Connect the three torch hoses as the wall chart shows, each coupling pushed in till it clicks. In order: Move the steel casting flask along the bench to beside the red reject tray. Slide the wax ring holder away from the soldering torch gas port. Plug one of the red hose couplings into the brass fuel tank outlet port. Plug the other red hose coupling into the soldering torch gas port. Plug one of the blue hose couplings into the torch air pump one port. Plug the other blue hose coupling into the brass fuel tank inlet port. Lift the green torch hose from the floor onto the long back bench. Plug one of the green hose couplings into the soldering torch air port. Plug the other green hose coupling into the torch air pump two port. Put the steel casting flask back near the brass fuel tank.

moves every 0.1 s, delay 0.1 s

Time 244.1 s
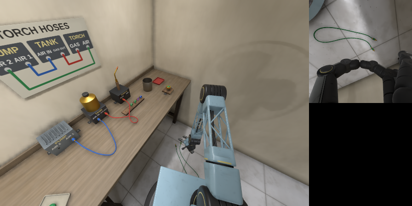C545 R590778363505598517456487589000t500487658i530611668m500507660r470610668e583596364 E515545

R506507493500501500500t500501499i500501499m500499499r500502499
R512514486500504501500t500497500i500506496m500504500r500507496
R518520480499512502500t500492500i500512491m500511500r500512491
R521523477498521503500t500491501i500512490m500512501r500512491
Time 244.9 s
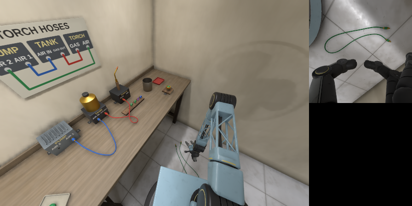C545 R602792349507599511500489599018t500478658i530624657m500520661r470624658e602609361 E515545

R521523476498530502500
R520523476498530501500
R521523477498530500500
R521523477498530500500
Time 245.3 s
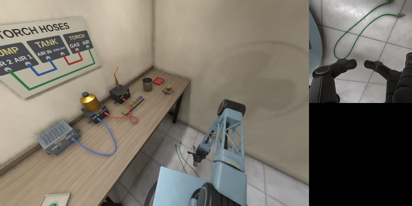C545 R611803338508600505544492590018t500478658i530624657m500520661r470624658e617619355 E515545

R521524477499530500500
R519524477499530499500
R517525476499530498500
R515525475499530498500
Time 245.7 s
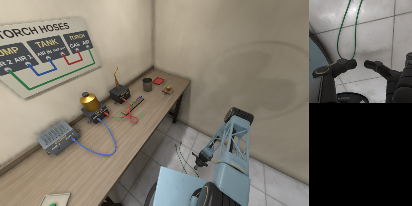C545 R621815327510599498582493556018t500478658i530624657m500520661r470624658e632633345 E515545

R514526475499530498500
R512526475499529497500e517529482
R509527473499528497500e508530488
R507527473499524497500e502528493
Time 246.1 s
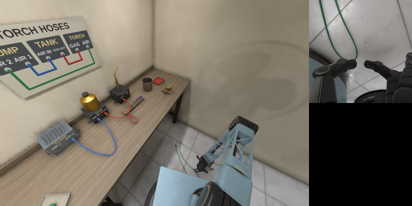C545 R626824317511599493597491521018t500478658i530624657m500520661r470624658e639642338 E515545

R505524477499517498500e499526495
R502520481500509499500e497522497
R501514486500504499500e497516498
R500510490e498510499
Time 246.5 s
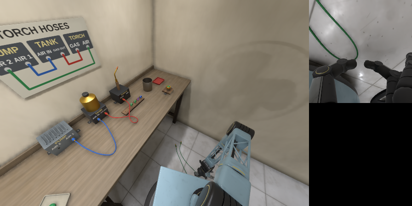C545 R627834307511599489599489499018t500478658i530624657m500520661r470624658e639653336 E515545

R500504495e498506500
hold
R500500500
hold
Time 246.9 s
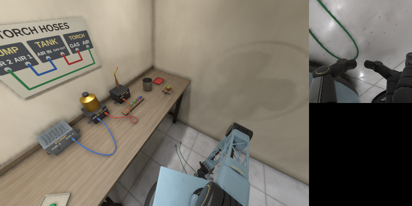C545 R627836305512599489599488498018t500478658i530624657m500520661r470624658e639656335 E515545

R500501500
R500508500
R499516500500501500500
R498520500500502499500
R499520500
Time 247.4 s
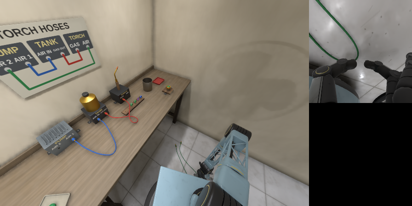C545 R627840305511599489599488498018t500478658i530624657m500520661r470624658e638660335 E515545

R499518500500501500500
R500515500
R500511500
R500508500
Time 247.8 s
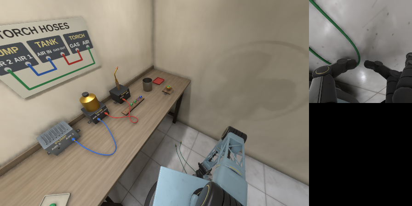C545 R627847305512599489599488496018t500478658i530624657m500520661r470624658e635667334 E515545

R500504500
hold
R500500500
hold
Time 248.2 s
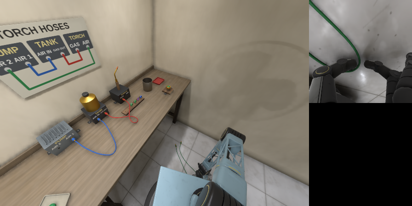C545 R627850305512599489599488496018t500478658i530624657m500520661r470624658e635669334 E515545

hold
R500501500501501500500
R499503500
R499504500
R500503500
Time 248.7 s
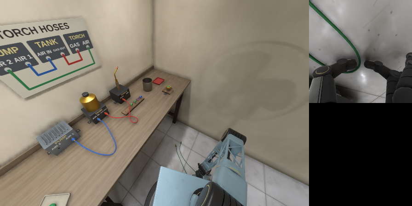C544 R627851305512599490599488495018t500478658i530624657m500520661r470624658e636670333 E515545

R500500500
hold
hold
hold
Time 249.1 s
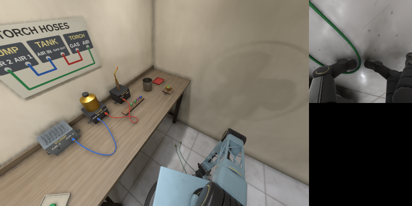C545 R627851305511599490599488495018t500478658i530624657m500520661r470624658e636670333 E515545

hold
hold
hold
hold
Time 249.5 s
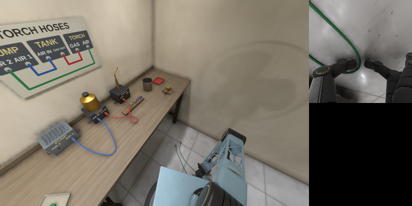C545 R627851305511599490599488495018t500478658i530624657m500520661r470624658e636670333 E515545

hold
hold
hold
hold
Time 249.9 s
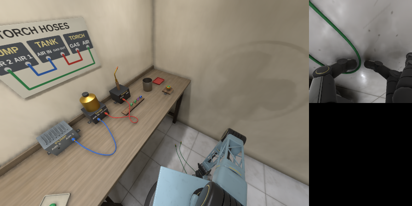C545 R627851305511599490599488495018t500478658i530624657m500520661r470624658e636670333 E515545

hold
Rt500502500m500497499
R500501500t500505500m500494499
Rt500505500m500495500
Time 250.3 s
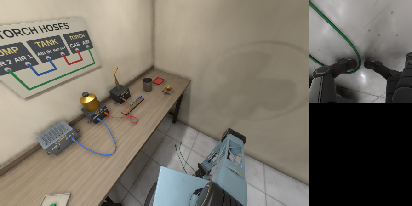C545 R626851305511599490599488495016t500479658i530624657m500518660r470624658e636670333 E515545

Rt500504500m500495500
Rt500503500m500495500
Rt500503500m500495500
Rt500504500m500495500
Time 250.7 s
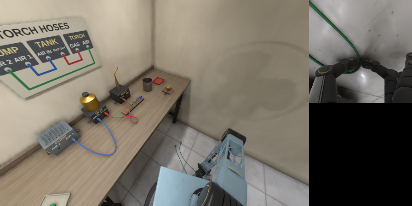C545 R626851305511599490599488495005t500484658i530624657m500512660r470624658e636670333 E515545

Rt500504500m500496500
Rt500504500m500497500
Rt500504500m500495500
Rt500505500
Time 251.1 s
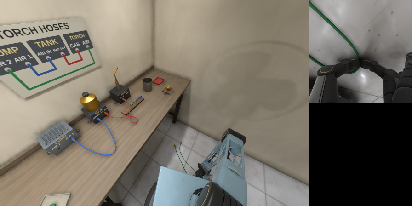C545 R627851305511599490599488495000t500487658i530624657m500509661r470624658e636670333 E515545

Rt500501499m500497499
Rt500506496i500496503m500490494r500499501
Rt500511493i500493506m500483489r500495504
Rt500513492i500492506m500480487r500491507
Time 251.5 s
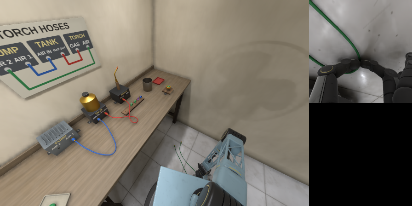C545 R627851305512599490599488495000t500487659i530622659m500508661r470623659e636670333 E515545

Ri500492506r500492507
Ri500492506r500492506
Ri500492505r500492505
Ri500492505r500492505
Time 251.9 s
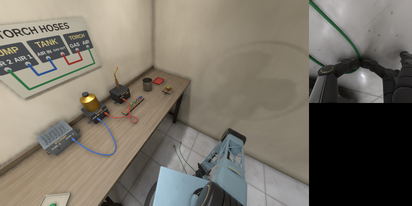C545 R627851305512599490599488495000t500488659i530612666m500508661r470613667e636670333 E515545

Ri500492505r500492505
Ri500492505r500492505
Ri500492505r500493504
Ri500491504
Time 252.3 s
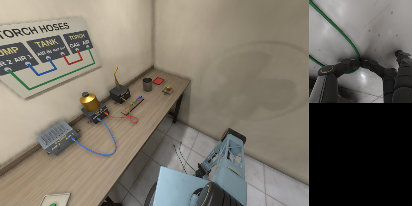C545 R627851305512599490599488495000t500488659i530604672m500508661r470603673e636670333 E515545

Rr500497501
Rm500480486r500497501
Ri500493503r500497501
Ri500494503r500496501
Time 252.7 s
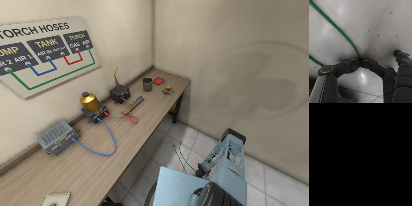C545 R627851305512599490599487495000t500488659i530600673m500508661r470598675e635670333 E515545

hold
hold
R500500500
R500496500
R499489500
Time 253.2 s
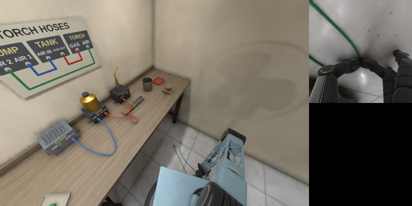C545 R627850305512599490599487495000t500488659i530599674m500508661r470594676e635670333 E515545

R499481503
R499476507
R496473515
R493470522500500501500
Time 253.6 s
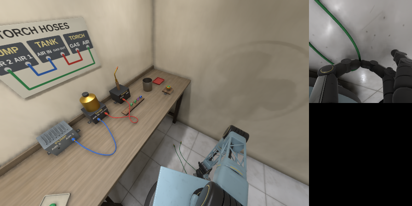C545 R626842307512599490599488495000t500488659i530595676m500508661r470594676e637663335 E515545

R491467529501499502500
R490466533502499503500
R490466535502499503500
R489466536502499503500
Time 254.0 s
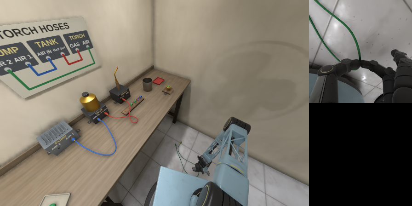C545 R622828320509599492599491495000t500488659i530595676m500508661r470594676e634648341 E515545

R489465536502499503500
R490465536502499503500
R490466536502499503500
R489466536502499503500
